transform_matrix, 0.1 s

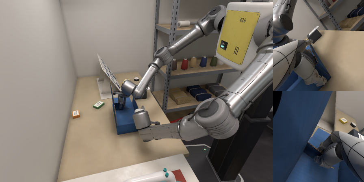R 703 -169 35, 15 12 -98, 15 -98 -9, 0, tips 18 45 133, 25 60 137, 7 58 134, -11 49 130. L 572 17 44, 6 -27 -96, 7 96 -26, 85, tips 12 -11 135, 29 -156 103, 6 -68 132, -12 -74 135. Base. Camera 643 725 700, -6 -86 -51, -100 7 0
right matrix: 0.977 0.153 0.150 0.703 0.136 -0.984 0.116 -0.169 0.165 -0.093 -0.982 0.035; gripper: 0.000; thumb: 0.018 0.045 0.133; index: 0.025 0.060 0.137; middle: 0.007 0.058 0.134; ring: -0.011 0.049 0.130
left matrix: -0.996 0.068 0.061 0.572 0.050 0.962 -0.267 0.017 -0.077 -0.263 -0.962 0.044; gripper: 0.085; thumb: 0.012 -0.011 0.135; index: 0.029 -0.156 0.103; middle: 0.006 -0.068 0.132; ring: -0.012 -0.074 0.135
base: 0.000 0.000 0.000

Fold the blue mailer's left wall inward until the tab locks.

right matrix: 0.977 0.155 0.144 0.702 0.138 -0.983 0.121 -0.168 0.160 -0.099 -0.982 0.031; thumb: 0.028 0.067 0.123; index: 0.022 0.043 0.131; middle: 0.006 0.049 0.129
left matrix: -0.996 0.068 0.061 0.572 0.050 0.962 -0.267 0.018 -0.077 -0.263 -0.962 0.043; gripper: 0.082; thumb: 0.012 -0.014 0.135; index: 0.028 -0.145 0.115; middle: 0.007 -0.078 0.136
